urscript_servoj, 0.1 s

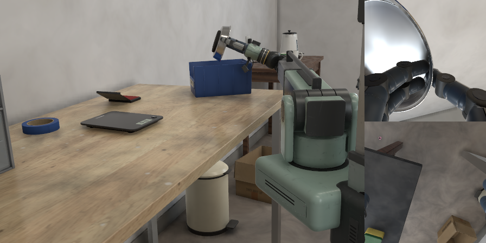R joints 25 118 4 0 -113 -90, 409 -338 930, 8 -4 -100, 42 91 0, 126, tips 0 -75 146, 12 74 147, -12 74 147. L joints -22 93 177 -113 -75 -8, 737 122 1099, 56 74 38, -83 54 17, 0, tips 0 9 145, 12 -3 145, -12 -7 146. Torso joints 466. Camera -823 786 1238, 92 -28 -26, -30 -95 -5
servoj([0.4358, 2.0594, 0.004, -0.0014, -1.9710, -1.5751]) # right
rq_move(0) # right
set_thumb([0.000, -0.075, 0.146]) # right
set_index([0.012, 0.074, 0.147]) # right
set_middle([-0.012, 0.074, 0.147]) # right
servoj([-0.3911, 1.6220, 0.177, -1.9639, -1.3148, -0.1338]) # left
rq_move(255) # left
set_thumb([0.000, 0.009, 0.145]) # left
set_index([0.012, -0.003, 0.145]) # left
set_middle([-0.012, -0.007, 0.146]) # left
set_torso([0.466])

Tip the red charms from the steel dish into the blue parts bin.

servoj([-0.3696, 1.6598, 0.159, -1.9303, -1.2978, -0.1359]) # left
set_thumb([0.000, -0.022, 0.125]) # left
set_index([0.012, 0.018, 0.133]) # left
set_middle([-0.012, 0.021, 0.128]) # left
